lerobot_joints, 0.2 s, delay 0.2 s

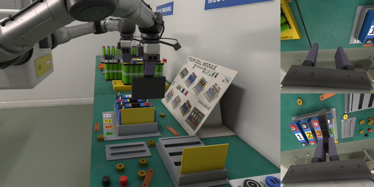R joints 118 36 -115 103 111 -78 57, 513 -168 1003, 0 0 -100, 5 -100 0, 11. L joints 106 47 -98 116 101 -89 56, 460 199 989, 0 0 -100, -20 -98 0, 46. Torso joints 233. Base. Camera 367 -904 1164, 15 94 -32, 99 -15 2
{"right_j1.pos": 118.2, "right_j2.pos": 35.9, "right_j3.pos": -114.8, "right_j4.pos": 103.2, "right_j5.pos": 110.6, "right_j6.pos": -78.5, "right_j7.pos": 57.3, "right_grip.pos": 12, "left_j1.pos": 106.1, "left_j2.pos": 47.3, "left_j3.pos": -98.2, "left_j4.pos": 115.8, "left_j5.pos": 101.2, "left_j6.pos": -88.6, "left_j7.pos": 56.0, "left_grip.pos": 49, "t1.pos": 233.4, "forward.pos": 0.0, "left.pos": 0.0, "turn_left.pos": 0.0}

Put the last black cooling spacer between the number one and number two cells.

{"right_j1.pos": 119.1, "right_j2.pos": 24.6, "right_j3.pos": -111.4, "right_j4.pos": 105.5, "right_j5.pos": 113.9, "right_j6.pos": -75.9, "right_j7.pos": 70.0, "right_grip.pos": 7, "left_j1.pos": 106.1, "left_j2.pos": 47.4, "left_j3.pos": -98.2, "left_j4.pos": 115.9, "left_j5.pos": 101.2, "left_j6.pos": -88.5, "left_j7.pos": 56.0, "left_grip.pos": 49, "t1.pos": 233.5, "forward.pos": -0.1, "left.pos": 0.0, "turn_left.pos": 0.0}
